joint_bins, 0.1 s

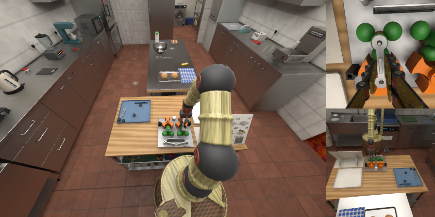R joints 28 7 41 104 0 27 -5, 429 -214 950, 0 0 -100, 41 91 0, 15. Torso joints 306. Base. Camera 45 157 1792, 57 -26 -78, -42 -91 0

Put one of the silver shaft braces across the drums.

128 125 126 129 128 131 128 29 128 128 128 128
